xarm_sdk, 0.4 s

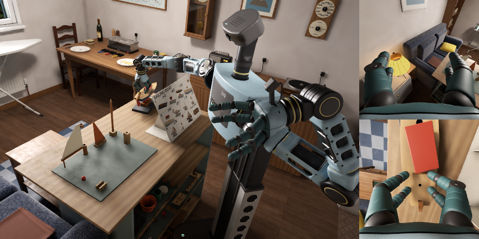R 332 -736 153, -12 -16 -98, -83 56 0, 34, tips 19 -27 131, 19 24 131, -19 26 131, -19 -26 131. L 308 410 616, 94 -10 -33, -9 -100 3, 112, tips 19 66 131, 19 -66 131, -19 -66 131, -19 66 131. Base. Camera 541 818 924, -25 -80 -54, -96 25 8
right.set_servo_cartesian([332.2, -735.9, 153.3, 179.9, -11.6, -124.2])
right.set_gripper_position(260)
right.move_thumb(18.7, -26.6, 131.4)
right.move_index(18.6, 23.8, 130.8)
right.move_middle(-18.6, 25.6, 131.3)
right.move_ring(-18.6, -25.6, 131.1)
left.set_servo_cartesian([308.5, 409.9, 616.4, 175.5, -70.8, -1.1])
left.set_gripper_position(850)
left.move_thumb(18.6, 66.1, 131.0)
left.move_index(18.6, -66.1, 131.0)
left.move_middle(-18.6, -66.1, 131.0)
left.move_ring(-18.6, 66.1, 131.0)
base.move(0.0, 0.0, 0.0)

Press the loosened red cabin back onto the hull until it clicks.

right.set_servo_cartesian([327.8, -740.2, 194.2, 179.8, -11.7, -124.2])
right.set_gripper_position(243)
right.move_thumb(19.0, -23.5, 131.6)
right.move_index(18.6, 23.4, 131.7)
right.move_middle(-18.6, 23.6, 131.3)
right.move_ring(-18.6, -23.6, 131.4)
left.set_servo_cartesian([305.1, 406.0, 618.3, 175.7, -70.9, -1.3])
base.move(-0.3, -0.4, -0.1)
